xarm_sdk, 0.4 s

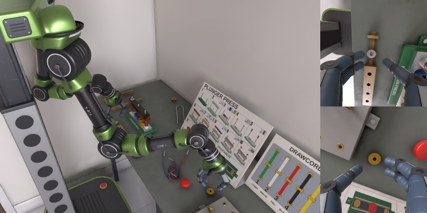R 447 -576 834, 0 0 -100, -53 85 0, 42, tips 0 -30 145, 12 29 146, -12 29 147. L 296 63 830, -3 0 -100, 100 0 -3, 34, tips 0 26 146, 12 -25 147, -12 -25 147. Base. Camera -43 -1072 1679, 39 72 -57, 87 -50 -4
right.set_servo_cartesian([447.1, -576.4, 833.6, 179.9, 0.1, -148.1])
right.set_gripper_position(281)
right.move_thumb(0.0, -29.9, 145.3)
right.move_index(11.5, 28.9, 146.4)
right.move_middle(-11.5, 28.8, 146.6)
left.set_servo_cartesian([296.0, 63.1, 830.3, -178.0, 0.1, 90.0])
left.set_gripper_position(227)
left.move_thumb(0.0, 25.7, 145.6)
left.move_index(11.5, -25.0, 146.9)
left.move_middle(-11.5, -25.2, 147.1)
base.move(0.0, 0.0, 0.0)

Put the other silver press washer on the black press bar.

right.set_servo_cartesian([447.1, -576.3, 833.5, 179.9, 0.1, -148.1])
right.move_thumb(0.0, -29.7, 145.3)
right.move_index(11.5, 28.4, 146.4)
right.move_middle(-11.5, 28.9, 146.5)
left.set_servo_cartesian([296.2, 63.8, 815.5, -178.1, 0.1, 90.0])
left.set_gripper_position(214)
left.move_thumb(0.0, 24.7, 145.6)
left.move_index(11.5, -24.4, 146.8)
left.move_middle(-11.5, -24.2, 147.1)
base.move(0.1, 0.0, 0.0)
